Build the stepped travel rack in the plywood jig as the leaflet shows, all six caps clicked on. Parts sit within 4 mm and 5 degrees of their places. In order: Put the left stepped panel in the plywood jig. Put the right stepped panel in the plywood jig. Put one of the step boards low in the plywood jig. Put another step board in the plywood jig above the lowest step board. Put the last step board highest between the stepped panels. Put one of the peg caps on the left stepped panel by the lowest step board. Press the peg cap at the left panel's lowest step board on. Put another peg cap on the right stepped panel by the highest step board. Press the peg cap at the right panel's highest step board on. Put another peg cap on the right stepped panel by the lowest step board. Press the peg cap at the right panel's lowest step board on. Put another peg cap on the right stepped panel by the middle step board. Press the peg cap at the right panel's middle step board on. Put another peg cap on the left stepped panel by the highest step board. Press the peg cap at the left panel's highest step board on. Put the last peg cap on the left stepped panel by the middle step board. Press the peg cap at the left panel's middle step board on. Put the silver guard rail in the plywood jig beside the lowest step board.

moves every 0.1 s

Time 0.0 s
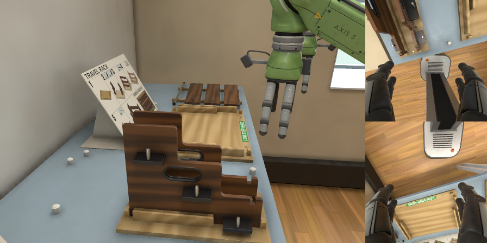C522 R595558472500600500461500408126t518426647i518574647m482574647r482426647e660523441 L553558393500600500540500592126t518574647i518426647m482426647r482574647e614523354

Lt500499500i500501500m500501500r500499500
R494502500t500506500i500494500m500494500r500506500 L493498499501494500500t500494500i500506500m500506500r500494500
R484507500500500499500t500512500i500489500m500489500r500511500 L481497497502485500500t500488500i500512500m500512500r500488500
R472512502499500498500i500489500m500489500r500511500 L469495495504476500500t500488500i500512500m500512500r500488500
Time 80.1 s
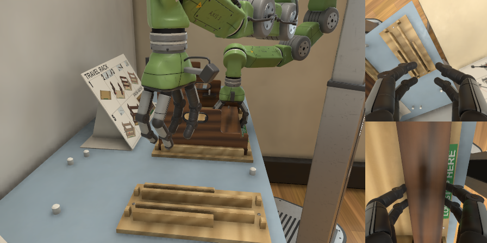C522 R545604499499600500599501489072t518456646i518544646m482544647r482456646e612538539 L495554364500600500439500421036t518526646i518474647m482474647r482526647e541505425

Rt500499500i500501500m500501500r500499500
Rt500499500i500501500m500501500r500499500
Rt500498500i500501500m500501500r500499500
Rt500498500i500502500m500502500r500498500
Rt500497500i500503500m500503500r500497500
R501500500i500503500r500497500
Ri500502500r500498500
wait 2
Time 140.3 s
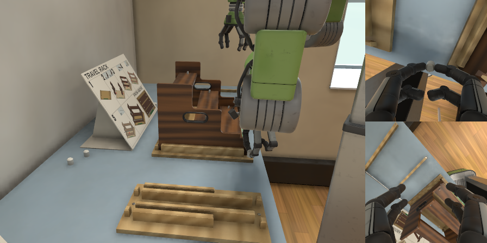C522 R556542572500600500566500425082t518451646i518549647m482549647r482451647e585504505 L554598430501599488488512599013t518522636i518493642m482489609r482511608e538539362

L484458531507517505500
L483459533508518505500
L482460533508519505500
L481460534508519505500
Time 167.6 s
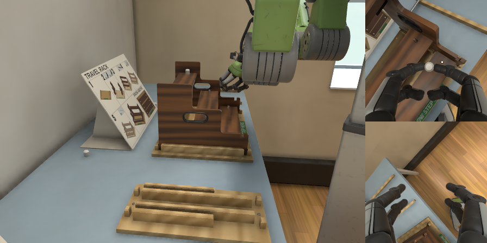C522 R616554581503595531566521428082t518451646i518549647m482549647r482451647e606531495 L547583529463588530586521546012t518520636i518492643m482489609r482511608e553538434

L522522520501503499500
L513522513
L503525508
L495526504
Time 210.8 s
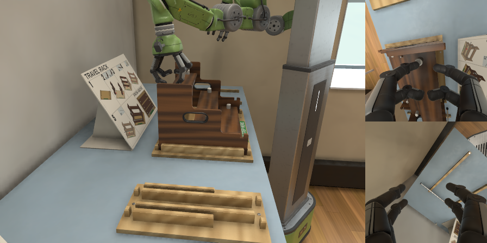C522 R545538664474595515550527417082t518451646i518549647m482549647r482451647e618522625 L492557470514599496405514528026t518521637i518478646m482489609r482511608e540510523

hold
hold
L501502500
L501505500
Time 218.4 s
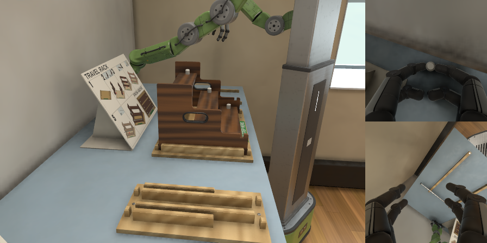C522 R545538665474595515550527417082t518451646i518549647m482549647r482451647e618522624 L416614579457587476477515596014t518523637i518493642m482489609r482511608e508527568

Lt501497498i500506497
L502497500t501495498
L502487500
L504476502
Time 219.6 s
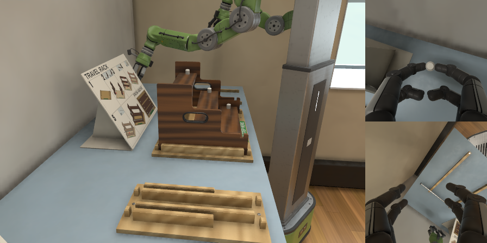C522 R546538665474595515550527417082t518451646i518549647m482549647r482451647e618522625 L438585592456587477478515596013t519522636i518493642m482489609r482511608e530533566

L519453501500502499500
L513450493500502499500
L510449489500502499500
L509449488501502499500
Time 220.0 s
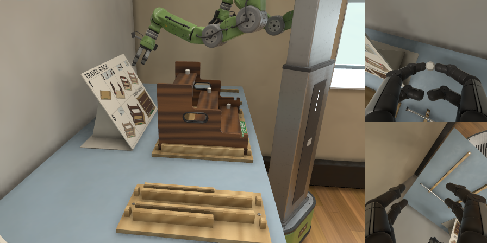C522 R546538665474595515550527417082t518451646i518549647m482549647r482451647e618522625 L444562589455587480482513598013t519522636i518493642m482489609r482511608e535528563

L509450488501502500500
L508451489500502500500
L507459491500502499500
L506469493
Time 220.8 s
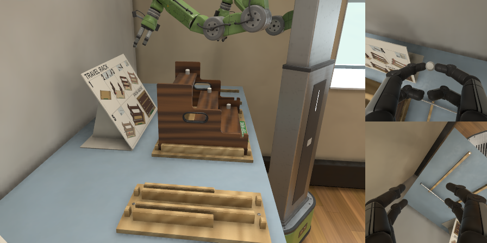C522 R546538665474595515550527417082t518451646i518549647m482549647r482451647e618522625 L446544585455587483485512598013t519522636i518493642m482489609r482511608e536521562

hold
B498499506
B496497515
B493495527
B490494538
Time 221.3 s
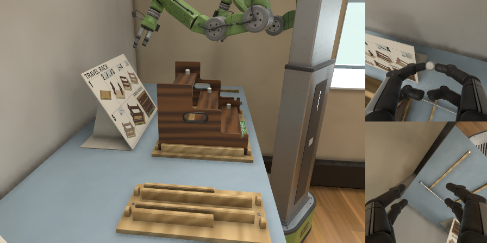C522 R543538662473595514553527419082t518451646i518549647m482549647r482451647e618522624 L447544579456587481481512597013t519522636i518493642m482489609r482511608e538521558

B487492549
B485490558
B483488565
B482487571
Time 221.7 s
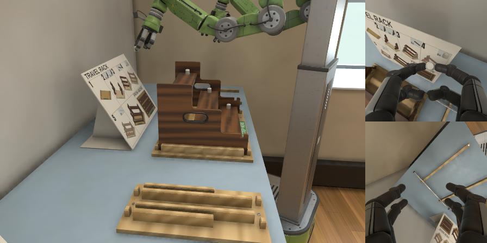C522 R536538648471595510565527429082t518451646i518549647m482549647r482451647e615522623 L455544550459588474466512593013t519522636i518493642m482489609r482511608e548521545

B480486576
B480485580
B479485582
B479485583
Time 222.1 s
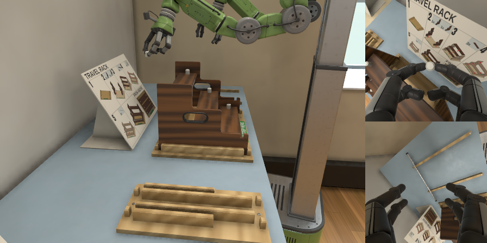C522 R530538627470595503580527446082t518451646i518549647m482549647r482451647e613522621 L473544513466588465445512583013t519522636i518493642m482489609r482511608e565521530

B479485580
B481485576
B482487572
B483489565
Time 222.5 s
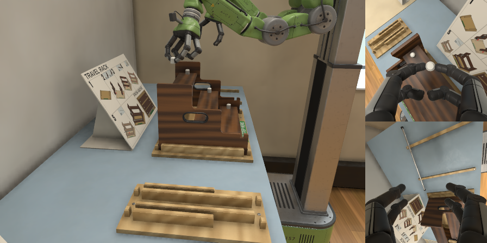C522 R529538606470595496590527465082t518451646i518549647m482549647r482451647e610522619 L499544482475587459428512568013t519522636i518493642m482489609r482511608e584521519

B485490557
B487491548
B490493538
L501499501 B493495528
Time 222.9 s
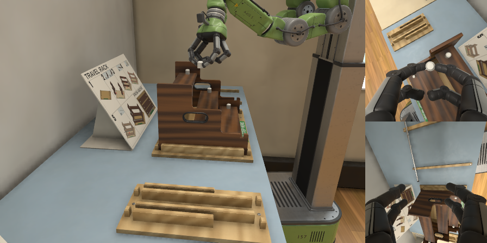C522 R531538592471595492594527479082t518451646i518549647m482549647r482451647e610522617 L520544466481587455419512557013t519522636i518493642m482489609r482511608e598521514

B496497516
hold
hold
hold
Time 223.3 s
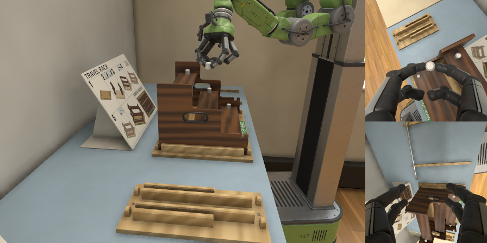C522 R531538590471595491595527481082t518451646i518549647m482549647r482451647e609522616 L524544463483587455417512555013t519522636i518493642m482489609r482511608e601521513

hold
hold
L504512501
L505526501499500499500
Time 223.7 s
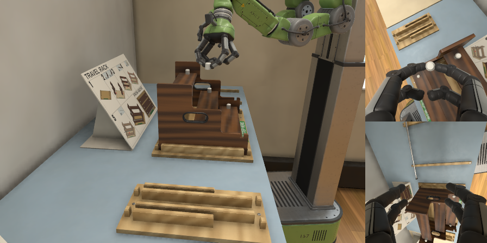C522 R531538590471595491594527481082t518451646i518549647m482549647r482451647e610522617 L524545463482587455417512555013t519522636i518493642m482489609r482511608e602522514

L507540500499499498500
L507545500499499499500
L507545500499499499500
L505541501
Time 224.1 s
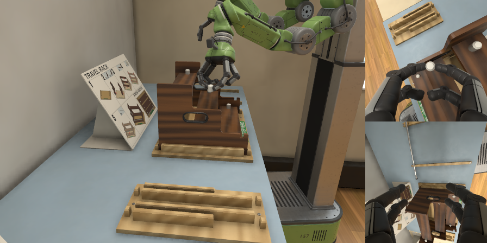C522 R531538590471595491595527481082t518451646i518549647m482549647r482451647e609522617 L526564463486587453417515554013t519522636i518493642m482489609r482511608e606530515

L500534501499500500500
L496529501
L494524502
L494520502
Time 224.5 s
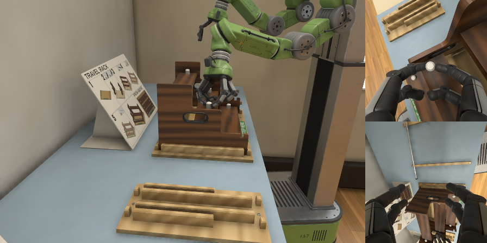C522 R531538590471595491595527481082t518451646i518549647m482549647r482451647e610522617 L525577463486587453417516553013t519522636i518493642m482489609r482511608e606534516

L496512501
hold
hold
hold
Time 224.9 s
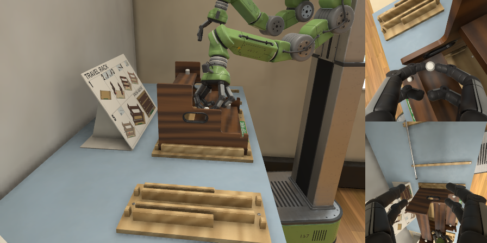C522 R531538590471595491595527481082t518451646i518549647m482549647r482451647e610522617 L524580463486587453417516553013t519522636i518493642m482489609r482511608e606535516

hold
L501502501
L501505501
L501506501
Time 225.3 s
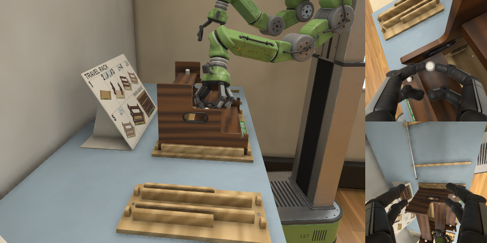C522 R531538590471595491595527481082t518451646i518549647m482549647r482451647e609522617 L524581464486587453417516553013t519522636i518493642m482489609r482511608e606535516

L500505501
L500506500
L501507500
L502505500
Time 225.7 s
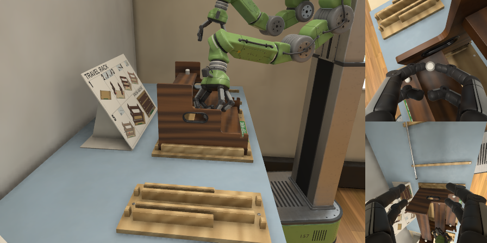C522 R531538590471595491595527481082t518451646i518549647m482549647r482451647e610522617 L523584463486587453417516553013t519522636i518493642m482489609r482511608e606536516

hold
hold
Lt498498501i500496500
Lt498496500
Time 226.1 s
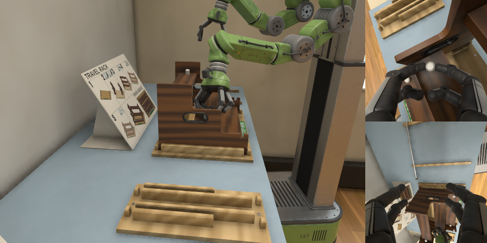C522 R531538590471595491595527481082t518451646i518549647m482549647r482451647e610522617 L524585463486587453417516554013t519522637i518493642m482489609r482511608e606536516

Lt498494499
Lt499494498i500497499
Li500496499
Lt501497498i500496500
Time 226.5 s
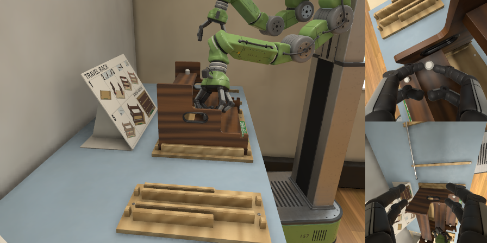C522 R531538590471595491595527481082t518451646i518549647m482549647r482451647e610522617 L523585464486587453417516554015t517519637i518488641m482489609r482511608e606536516

L502500500t502499499i500494501
Lt502501499i500494501
Lt502502499i500494501
Lt501503499i500495501
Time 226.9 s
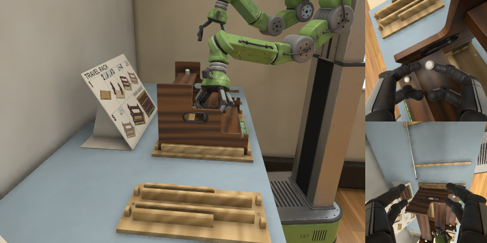C522 R531538590471595491595527481082t518451646i518549647m482549647r482451647e610522617 L524585464486587453417516554023t519521636i518482642m482489609r482511608e606536516

Lt500501499
Lt499499499
Lt498496498
L500492501t498494498
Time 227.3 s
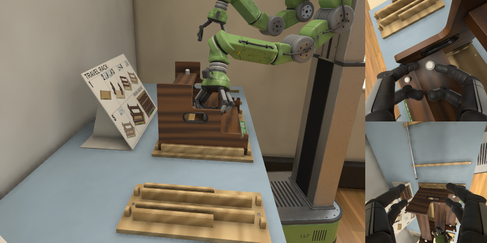C522 R531538590471595491595527481082t518451646i518549647m482549647r482451647e609522617 L524585463486587453417516553027t519522635i518479643m482489609r482511608e606536516

L500483501501502499500t499492498
L500481502503509495500t499492498
L500486503506518489500t500499501i500500501
L499491504508524485500t501504503i500501501
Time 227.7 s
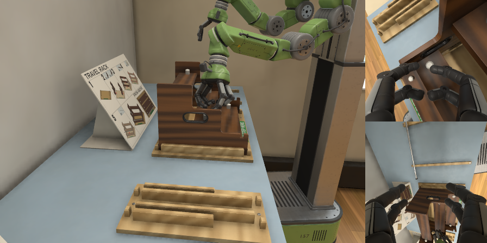C522 R531538590471595491595527481082t518451646i518549647m482549647r482451647e610522617 L523579464487590458426519565019t517514633i518479643m482489609r482511608e604533514

L499493504510526483500t501506503i500502501
L499495504510527482500t501505502i500502501
L499495504510527483500t500503502
L500497504509523486500i500501501
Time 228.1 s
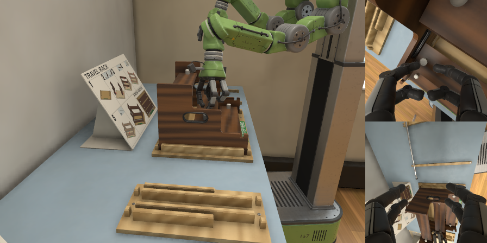C522 R531538590471595491595527481082t518451646i518549647m482549647r482451647e609522617 L523577466497597475462522590024t518520636i518480644m482489609r482511608e596525510

L500499503507517489500i500500501
L501500502504511493500i500499501
Li500499501
L501499501i500499501
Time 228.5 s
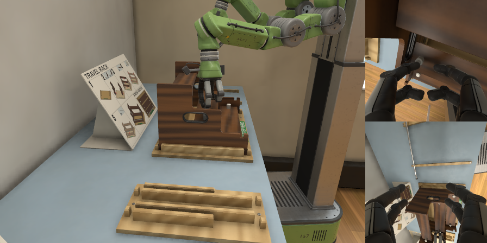C522 R531538590471595491595527481082t518451646i518549647m482549647r482451647e610522617 L523577467504598482481519596025t518521637i518480645m482489609r482511608e592521508

Li500499501
hold
L501501501
L501504501
L501506501
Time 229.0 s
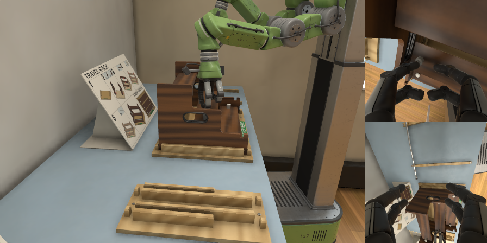C522 R531538590471595491595527481082t518451646i518549647m482549647r482451647e610522617 L523578467504598482481519596026t518521637i518479646m482489609r482511608e592521508

L501507501
L501507501
L501509501i500499501
L501509501i500501501
